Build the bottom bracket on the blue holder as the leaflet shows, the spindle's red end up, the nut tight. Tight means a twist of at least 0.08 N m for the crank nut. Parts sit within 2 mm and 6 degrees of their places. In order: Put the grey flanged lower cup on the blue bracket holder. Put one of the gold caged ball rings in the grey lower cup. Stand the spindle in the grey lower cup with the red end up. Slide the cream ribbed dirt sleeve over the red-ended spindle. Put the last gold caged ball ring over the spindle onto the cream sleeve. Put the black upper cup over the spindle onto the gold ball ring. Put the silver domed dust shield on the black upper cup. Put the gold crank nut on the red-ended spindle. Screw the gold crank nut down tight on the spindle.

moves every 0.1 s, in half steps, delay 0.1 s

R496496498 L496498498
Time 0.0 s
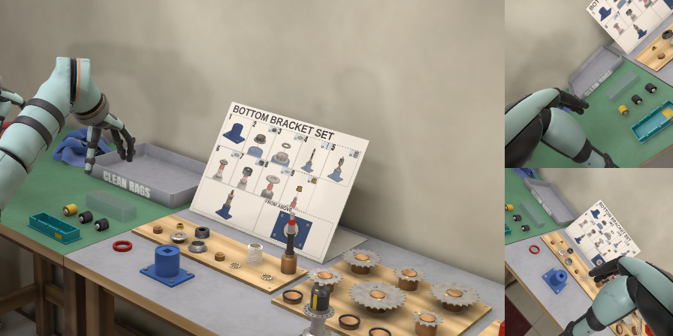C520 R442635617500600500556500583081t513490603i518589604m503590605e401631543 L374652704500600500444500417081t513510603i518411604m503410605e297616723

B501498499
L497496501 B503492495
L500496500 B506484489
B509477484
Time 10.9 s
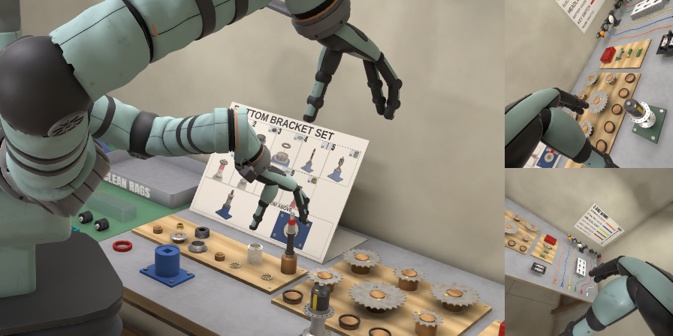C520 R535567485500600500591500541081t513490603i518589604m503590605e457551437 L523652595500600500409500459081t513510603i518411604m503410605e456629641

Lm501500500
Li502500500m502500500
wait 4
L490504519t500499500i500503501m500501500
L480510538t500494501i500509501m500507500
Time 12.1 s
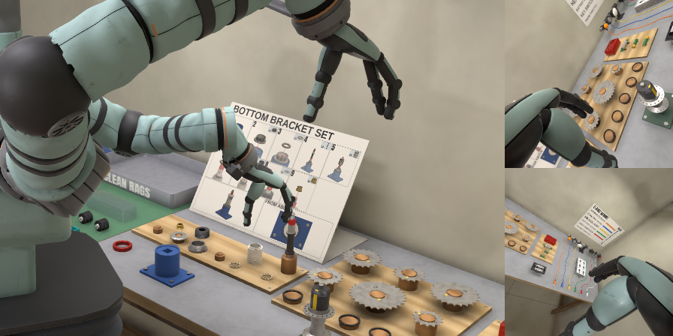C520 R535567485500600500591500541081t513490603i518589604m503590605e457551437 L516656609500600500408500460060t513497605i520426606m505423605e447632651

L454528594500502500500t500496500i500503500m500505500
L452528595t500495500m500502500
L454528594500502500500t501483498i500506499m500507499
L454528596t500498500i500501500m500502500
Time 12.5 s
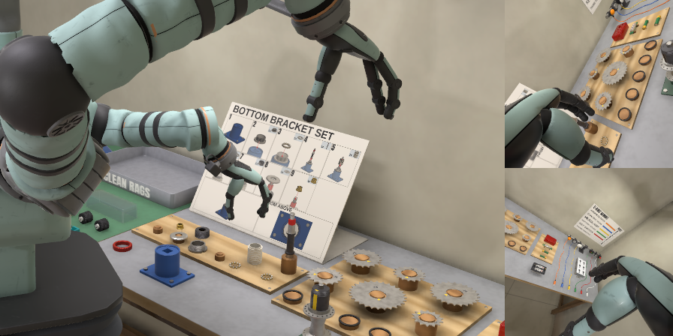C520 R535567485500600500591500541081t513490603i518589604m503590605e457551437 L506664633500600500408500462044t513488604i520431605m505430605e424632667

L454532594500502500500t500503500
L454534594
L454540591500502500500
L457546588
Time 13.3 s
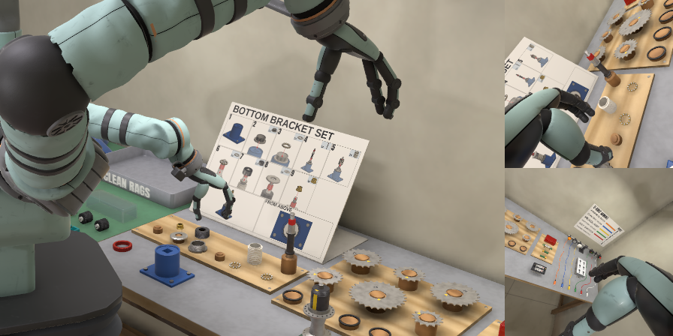C520 R534567486500600500591500541081t513490603i518589604m503590605e457551437 L488685673500600499407500464047t513490604i520431606m505431605e394627675

L467554561
L473546551
L480534538500500500500
L487522526
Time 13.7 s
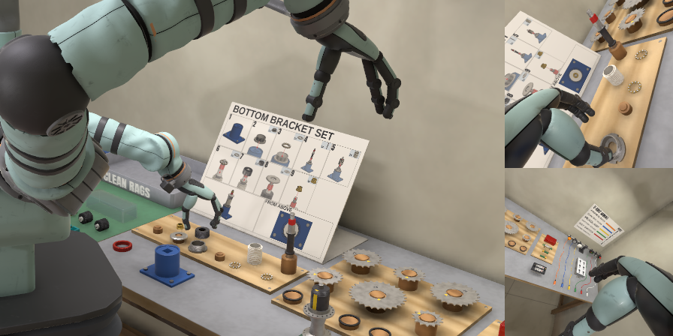C520 R534567486500600500591500541081t513490603i518589604m503590605e457551437 L483695684500600500406500465047t513491604i520431606m505431605e391628675

L492510514
hold
hold
hold
hold
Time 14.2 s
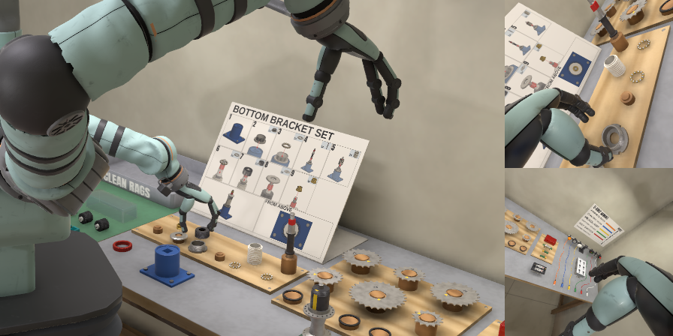C520 R534567486500600500591500541081t513490603i518589604m503590605e457551437 L481698687500600500406500465047t513491604i520431606m505431605e391628675

hold
L499494498
hold
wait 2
L499512498
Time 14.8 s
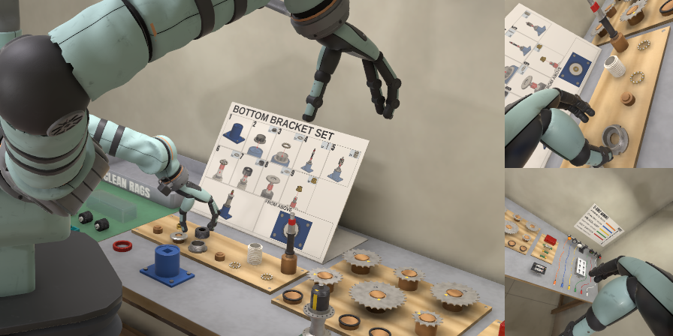C520 R534567486500600500591500541081t513490603i518589604m503590605e457551437 L482697686500600500406500465047t513491604i520431606m505431605e391628675

L499526498
L499532498
L499534498
L499528498
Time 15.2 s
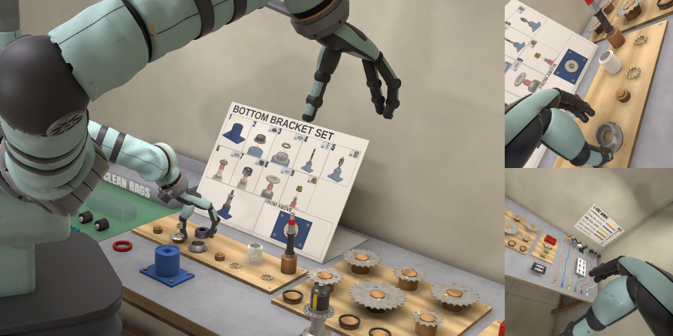C520 R534567486500600500591500541081t513490603i518589604m503590605e457551437 L482704686500600500406500465047t513491604i520431606m505431605e392632673

L499518498
hold
L499500498
hold
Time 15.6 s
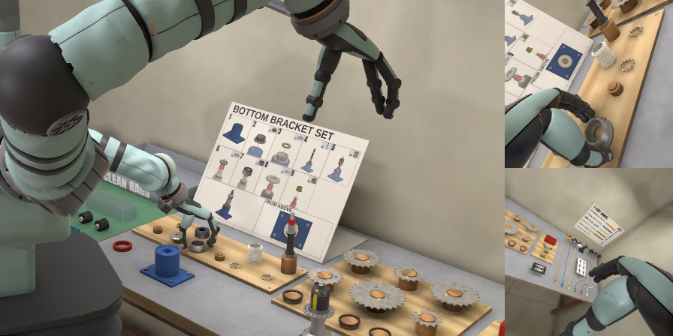C520 R534567486500600500591500541081t513490603i518589604m503590605e457551437 L482708686500600500406500465047t513491604i520431606m505431605e393634672

hold
Lt500497500i500503500m500503500
Lt500495500i500505500m500505500
Lt500495500m500505500
Lt500495500i500505500m500505500
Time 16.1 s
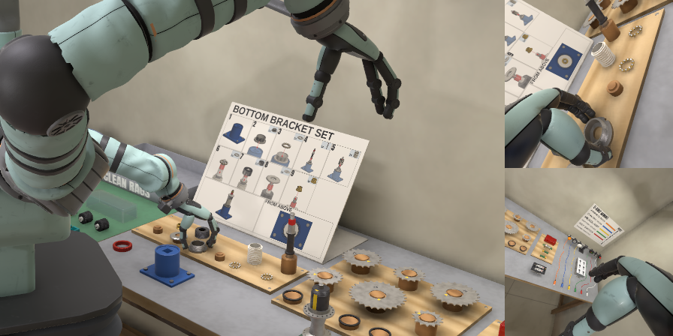C520 R534567486500600500591500541081t513490603i518589604m503590605e457551437 L482708686500600500406500465043t513489604i520433606m505433605e393634672

Lt500496500i500505500m500505500
Lt500496500i500506500m500505500
Lt500496500i500506500m500499500
Lt500501500i500506500
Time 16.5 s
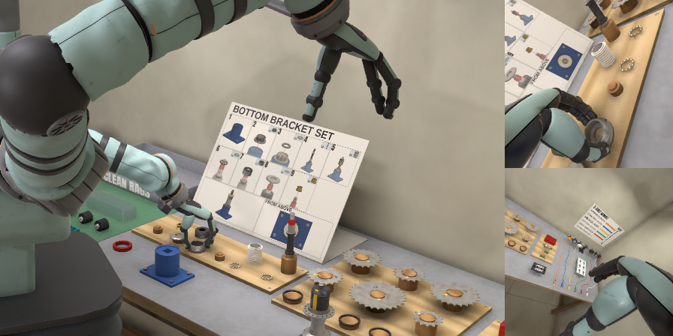C520 R534567486500600500591500541081t513490603i518589604m503590605e457551437 L482708686500600500406500465033t513484605i520440606m505438606e393634672

Lt500499500i500501500m500502500
Lt500494499i500503499m500505499
Lt501490499m500506499
Lt501492499m500503499
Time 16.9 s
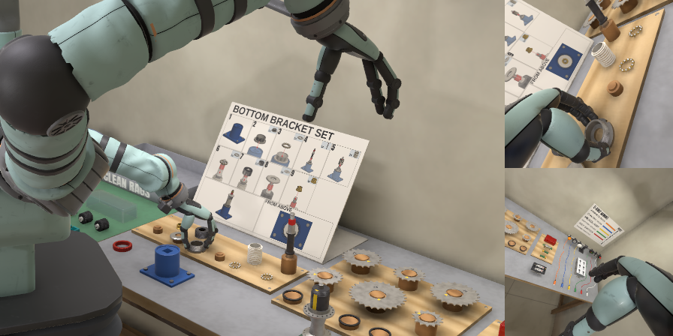C520 R534567486500600500591500541081t513490603i518589604m503590605e457551437 L482708686500600500406500465030t513484605i520442606m505440605e393634672

L498494501i499504499m500502499
L498480501
L498466496500502500500t500491499i499506499m500504499
L491452484500506500500
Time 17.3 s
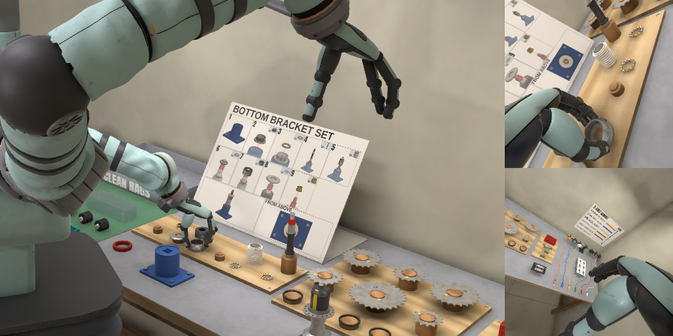C520 R534567486500600500591500541081t513490603i518589604m503590605e457551437 L482706686500600500406500465029t513483605i520442606m505440605e392633672

L485444472500514500500t501491498
L477450453500524500500t501490498m500504499
L468460438500532500500t501489498i499506499m500505499
L463470429498536501500t501488498
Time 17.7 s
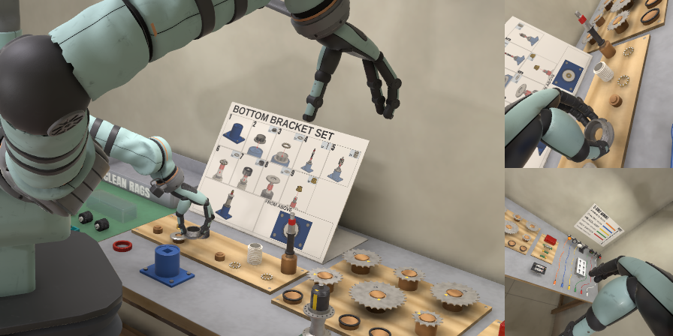C520 R534567486500600500591500541081t513490603i518589604m503590605e457551437 L479696680500600501403500476029t513483605i520442606m505441605e387626675

L463478429498536501500i499507498
L467488431498534501500
L471496438498530501500
L476502452498524501500
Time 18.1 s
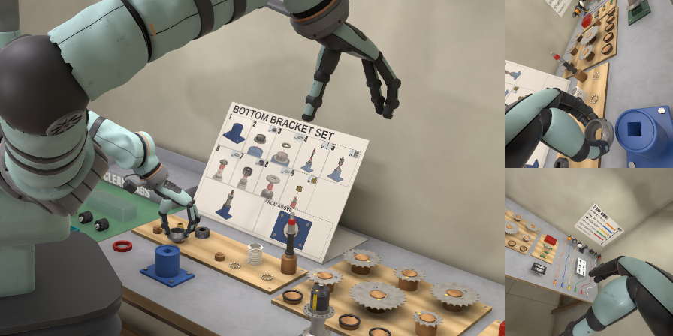C520 R534567486500600500591500541081t513490603i518589604m503590605e457551437 L470691663500600501400500505028t513483605i520442605m505441605e381618677

L482506467498518501500
L490504482
L496500493499504498500
hold
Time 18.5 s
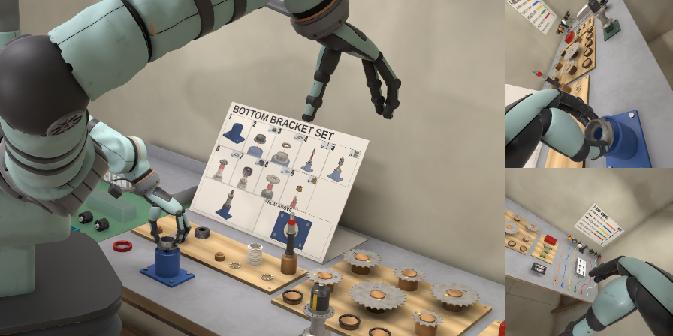C520 R534567486500600500591500541081t513490603i518589604m503590605e457551437 L467693658500600500401500515028t513483605i520442605m505441605e380618677

hold
L501498497
L501500497502500499500
L501504497
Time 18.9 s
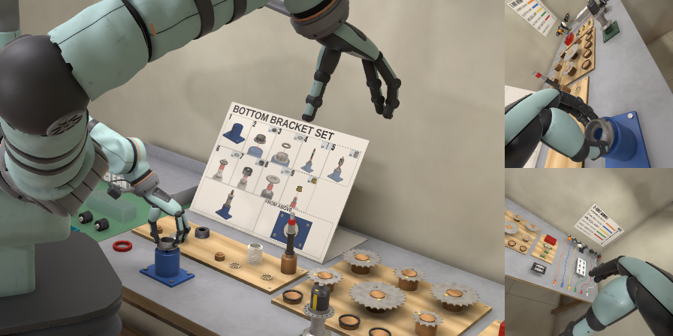C520 R534567486500600500591500541081t513490603i518589604m503590605e457551437 L467693657500600500401500516028t513483605i520442605m505441605e380618677

L499508498
L497508499
L497506499t502488497
L500502500
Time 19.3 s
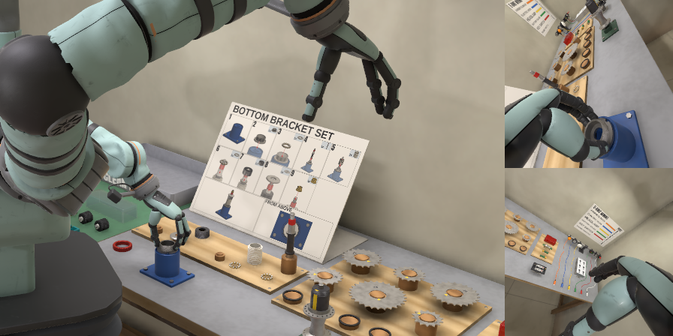C520 R534567486500600500591500541081t513490603i518589604m503590605e457551437 L467695657501600501401501516028t513483605i520442605m505441605e380619677

L500498500
hold
hold
Lt501494499i499503499m500503499
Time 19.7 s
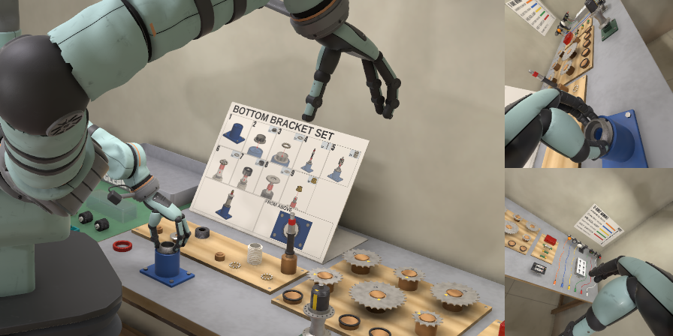C520 R534567486500600500591500541081t513490603i518589604m503590605e457551437 L467695657501600501401501516028t513482604i520442605m505441605e380620676

Lt499500500i500501500m500501500
Lt500501500i500499500m500499500
Lt500501500i500498500m500498500
Lt500502500i500498500m500497500
Lt500502500i500497500m500497500
Lt500505500i500493500m500495500
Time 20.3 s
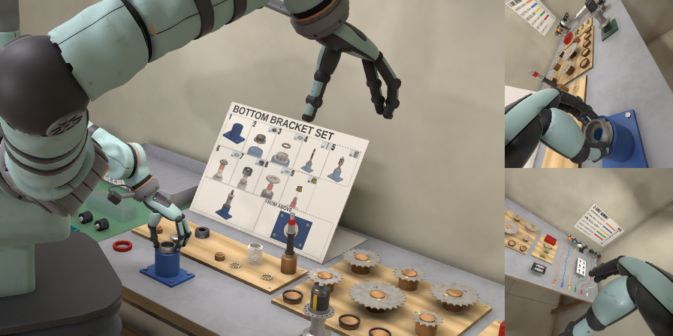C520 R534567486500600500591500541081t513490603i518589604m503590605e457551437 L467695657501600501401501516033t513485604i520440605m505439605e380620676

Lt500503500
Lt500501500m500497500
hold
L499492498
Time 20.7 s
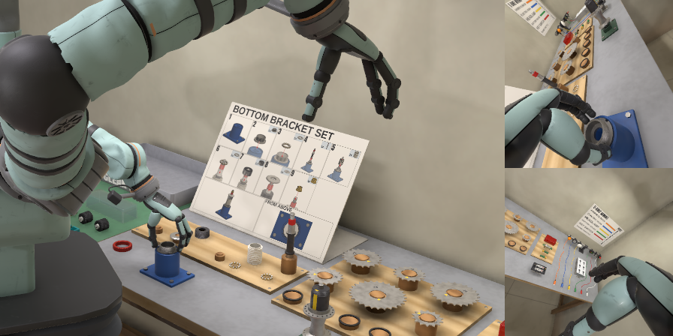C520 R534567486500600500591500541081t513490603i518589604m503590605e457551437 L467695657501600501401501516042t513488604i520434606m505434605e380620676

L499482498
L498474501
L498470501
L499476498
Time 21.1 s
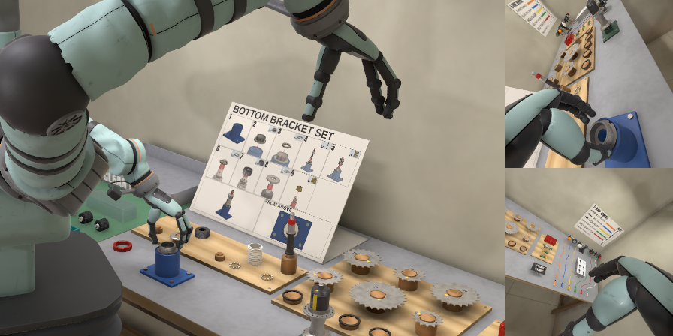C520 R534567486500600500591500541081t513490603i518589604m503590605e457551437 L467692657501600501401501516042t513488604i520433606m505433605e380618677

L499488498
L500494500
hold
hold
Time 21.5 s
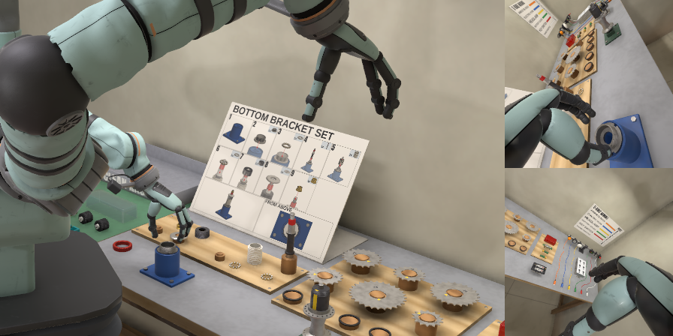C520 R534567486500600500591500541081t513490603i518589604m503590605e457551437 L467689657501600501401501516042t513488604i520433606m505433605e379616678

Lt500501500i500499500m500501500
Lt499505501i498493501m499509496
Lt500513501i496486501m499522483
Lt500519499i495483499m499527468
Lt500517498i495486497m500518464
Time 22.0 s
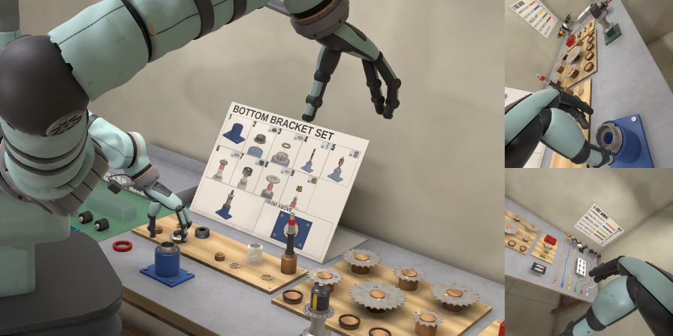C520 R534567486500600500591500541081t513490603i518589604m503590605e457551437 L467689657501600501401501516048t513497606i517422607m505451594e380616678

Lm501508476
hold
Lm501501496
Lm500500498
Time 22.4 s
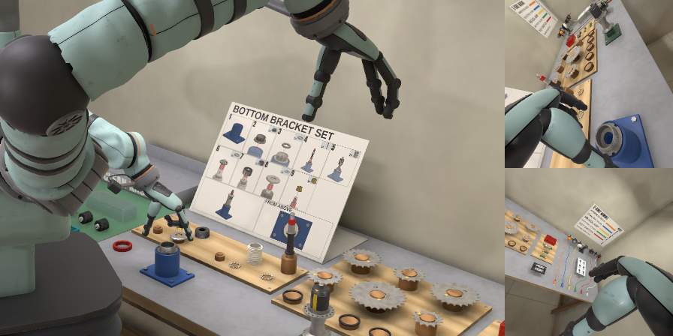C520 R534567486500600500591500541081t513490603i518589604m503590605e457551437 L467689657501600501401501516060t512510603i513411604m505464563e380616678

hold
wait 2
L516500500t500492501i499508500
L536502499498500501500t500489498i499515493
L553504496494500501500t500487493i499516488
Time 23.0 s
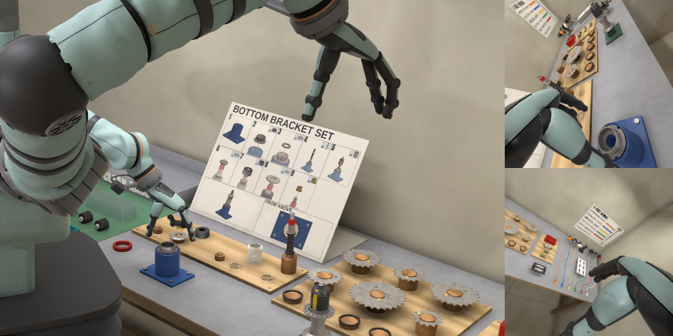C520 R534567486500600500591500541081t513490603i518589604m503590605e457551437 L470690657501600501401501516053t513506604i513417604m505464562e381617678

L567506497492500502500t500488487i500511488
L580508500492500502500t500490489i501509494
L590510498491500500500t501491493i501503498
L595512498491502500500t500497497i500503499
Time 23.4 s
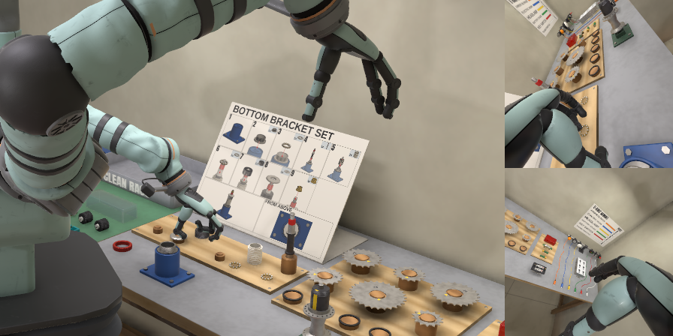C520 R534567486500600500591500541081t513490603i518589604m503590605e457551437 L486692656499600494401500516029t513490592i513434592m505464562e394623677

L595514498489502501500t500497499
L592516497491500500500i500502499
L586518498493500499500t500496499i500504499m500500498
L572518497493500499500t500499500i500501500m500499500
